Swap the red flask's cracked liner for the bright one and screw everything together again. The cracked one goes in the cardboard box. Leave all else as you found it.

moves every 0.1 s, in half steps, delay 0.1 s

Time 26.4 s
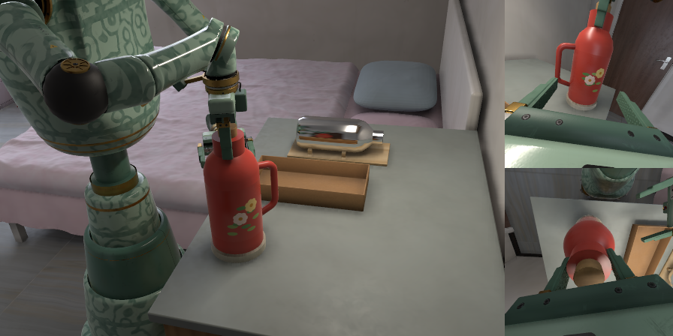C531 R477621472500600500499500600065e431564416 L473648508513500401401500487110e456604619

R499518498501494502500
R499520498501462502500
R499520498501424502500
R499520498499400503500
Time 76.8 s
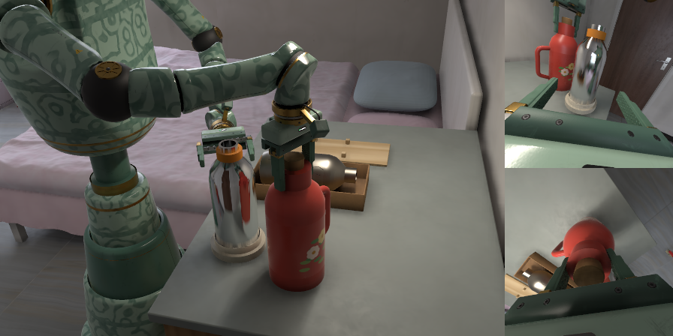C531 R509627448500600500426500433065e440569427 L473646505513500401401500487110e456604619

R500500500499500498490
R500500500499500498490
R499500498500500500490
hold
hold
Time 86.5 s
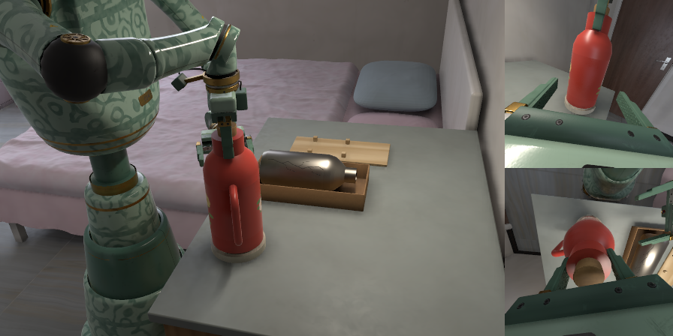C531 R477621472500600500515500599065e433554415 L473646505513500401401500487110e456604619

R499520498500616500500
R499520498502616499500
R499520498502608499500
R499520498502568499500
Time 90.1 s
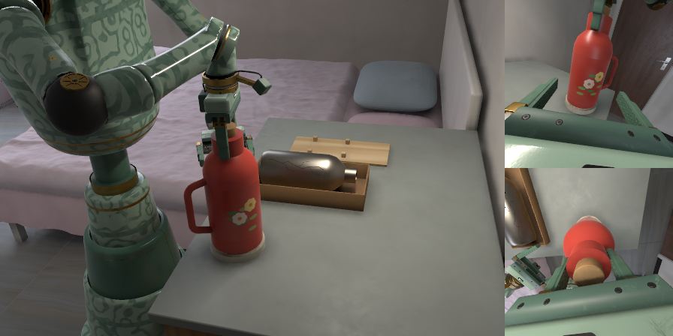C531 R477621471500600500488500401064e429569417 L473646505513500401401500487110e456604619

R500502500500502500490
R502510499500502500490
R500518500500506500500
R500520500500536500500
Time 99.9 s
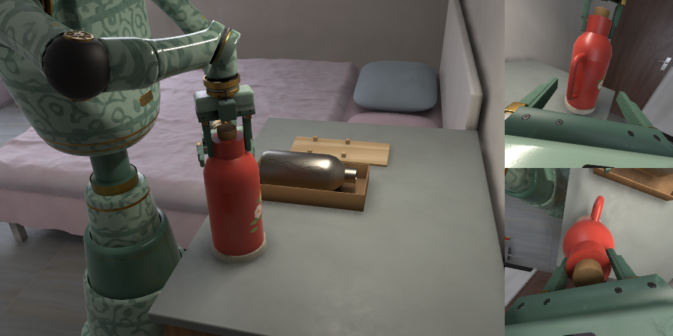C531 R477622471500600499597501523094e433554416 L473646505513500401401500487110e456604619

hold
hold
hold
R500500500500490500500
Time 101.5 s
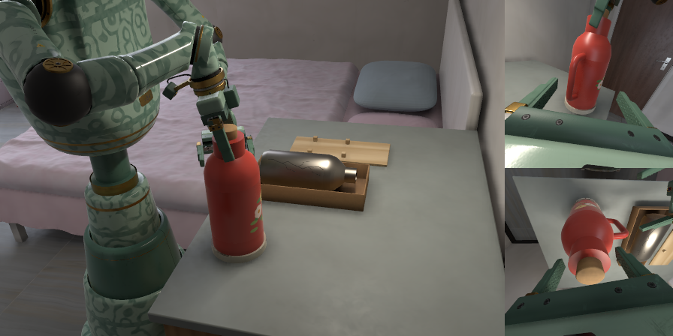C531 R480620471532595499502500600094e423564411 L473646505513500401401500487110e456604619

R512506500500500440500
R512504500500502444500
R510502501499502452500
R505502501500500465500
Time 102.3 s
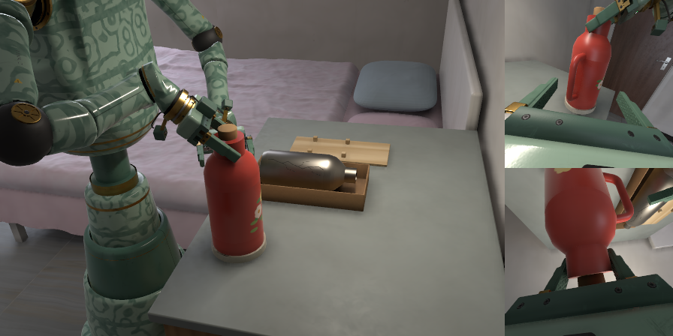C531 R483621471574568498502500600063e409576408 L473646505513500401401500487110e456604619

R500502500501500502490
R498502501500500500490
R498502501500500500490
hold
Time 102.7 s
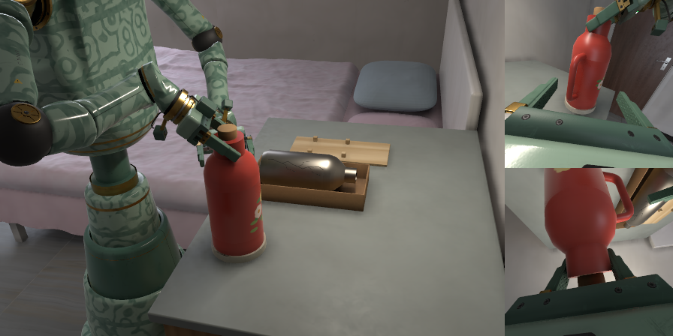C531 R483621471574568499502500600063e409576408 L473646505513500401401500487110e456604619

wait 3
R499496498
R500490500
R502476499
R509462499500502500500
R528460493
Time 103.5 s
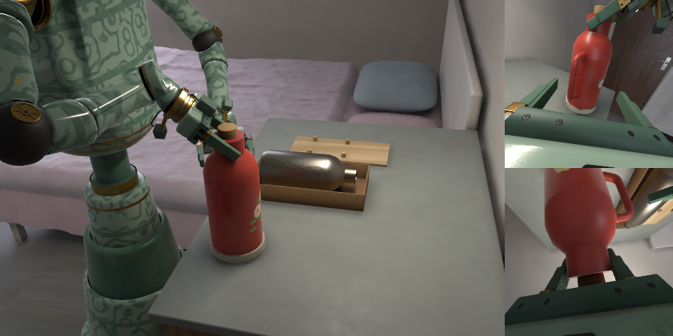C531 R483618471573569498502500600063e410574408 L473646505513500401401500487110e456604619

R548462488501502497500
R573474478501504497500e534478506
R590486472501506497500e539484512
R603492470498506497500e544490520
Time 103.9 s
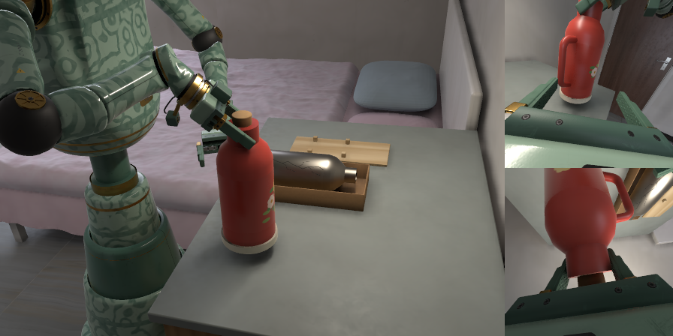C531 R496613467573569497504499600063e417570409 L473646505513500401401500487110e456604619

R603492470499504498500e549490525
R603492470500504500500e551488528
R604494467500506500500e554488533
R605492469500506500500e557488538
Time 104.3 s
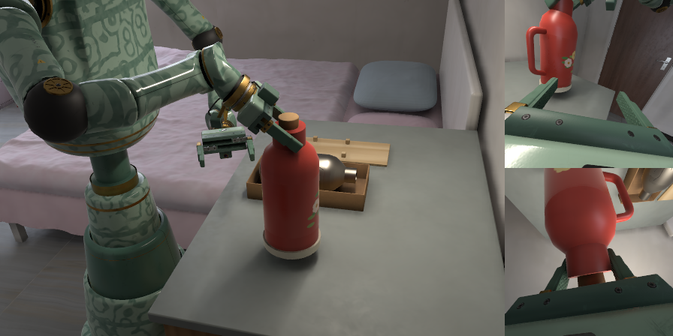C531 R519613461573568494508500600063e428568416 L473646505513500401401500487110e456604619

R605494469498506501500e559488544
R603492470500506500500e558488552
R598494470499506498500e557488557
R578504475e553490555
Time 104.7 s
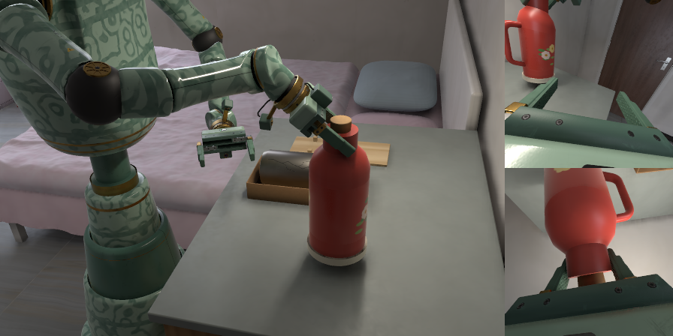C531 R540613455573568492512500599063e437567424 L473646505513500401401500487110e456604619

R559512482498504501500
R533522490
R514526496
R501524497
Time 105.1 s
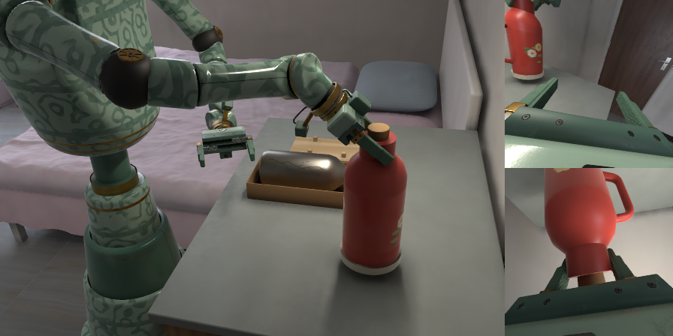C531 R554618451573567489514500599063e446567435 L473646505513500401401500487110e456604619

R497516499
R497510502
R497504502
hold
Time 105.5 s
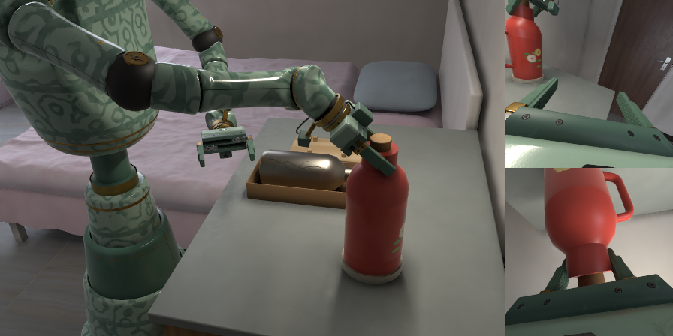C531 R554621451573568489514501599063e446569437 L473646505513500401401500487110e456604619

hold
hold
R498502501501500502540
R500502500501500502540
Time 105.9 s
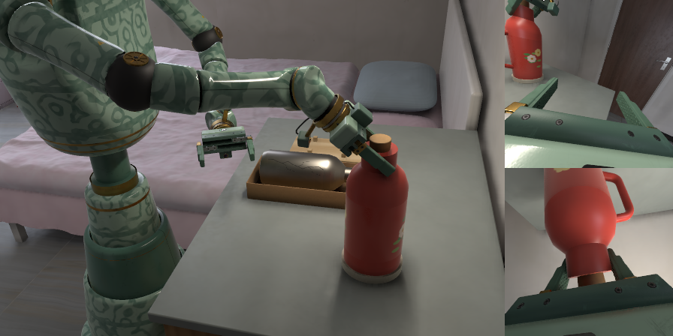C531 R554622451573568489515500599071e446569437 L473646505513500401401500487110e456604619

R500502500501500502539
R498500501500500500500
hold
hold
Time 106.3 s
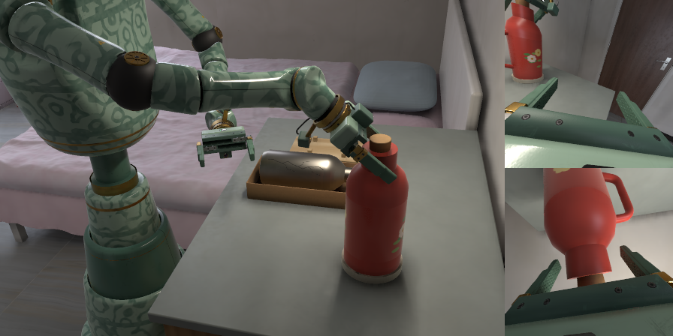C531 R554622451573568489514500599110e446569437 L473646505513500401401500487110e456604619

R494494501
R483484503
R470470504
R456458505
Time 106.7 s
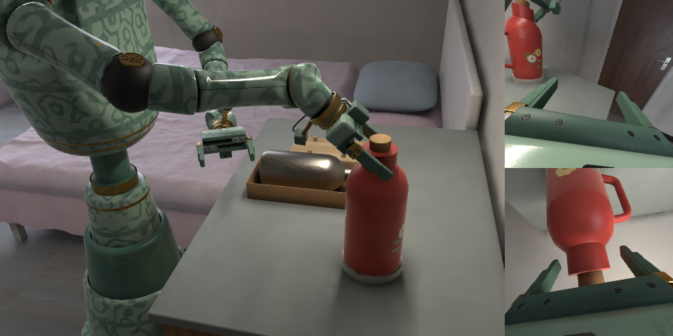C531 R551619451573568489515500599110e444568432 L473646505513500401401500487110e456604619

R448452507
R447450508
R445448509e470476457
R442442511e471472459
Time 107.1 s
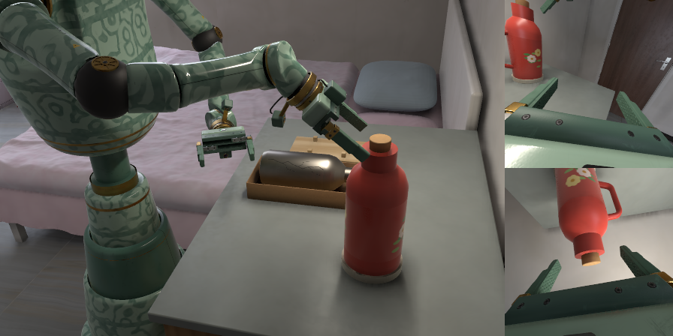C531 R539608453573568489515500599110e437565422 L473646505513500401401500487110e456604619

R436436514e471472462
R435434515e472470463
R441438514
R452452509
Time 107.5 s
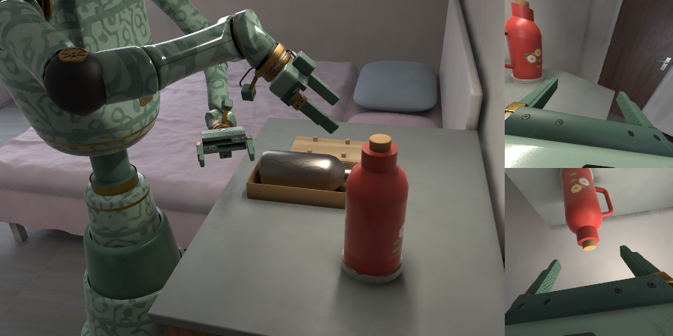C531 R526594456573568489514500599110e431559415 L473646505513500401401500487110e456605619

R471468506
R488488503
hold
hold
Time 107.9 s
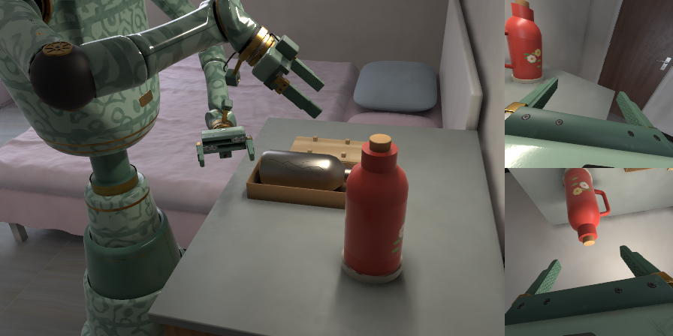C531 R522590456573568489515500599110e429557413 L473646505513500401401500487110e456604619

hold
hold
hold
hold
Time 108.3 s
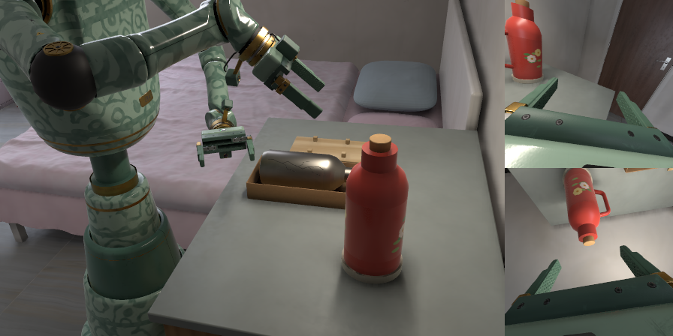C531 R522590456573568489515500599110e429557413 L473646505513500401401500487110e456605619

hold
hold
hold
hold
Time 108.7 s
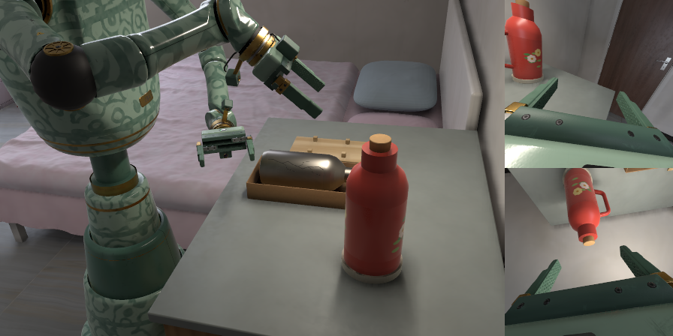C531 R522590456573568489514500599110e429557413 L473646505513500401401500487110e456605619

done
